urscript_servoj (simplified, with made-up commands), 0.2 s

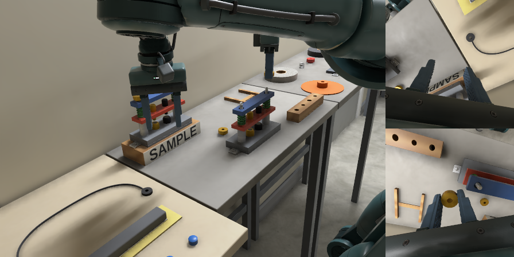R joints 103 34 -106 113 -83 78 -130, 400 -105 155, 0 0 -100, -45 89 0, 27. L joints 116 58 -124 109 -81 75 1, 430 289 152, 0 0 -100, 71 71 0, 51. Torso joints 442. Base. Camera -59 717 456, 61 -65 -45, -75 -66 -7
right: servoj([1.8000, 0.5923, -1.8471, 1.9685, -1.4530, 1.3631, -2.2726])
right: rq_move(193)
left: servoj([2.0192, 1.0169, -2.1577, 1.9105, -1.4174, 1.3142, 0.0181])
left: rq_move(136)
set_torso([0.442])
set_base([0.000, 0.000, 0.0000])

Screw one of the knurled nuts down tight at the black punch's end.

right: servoj([1.8421, 0.4998, -1.7981, 1.9640, -1.3878, 1.3935, -2.3900])
right: rq_move(255)
set_base([0.000, 0.000, -0.0001])
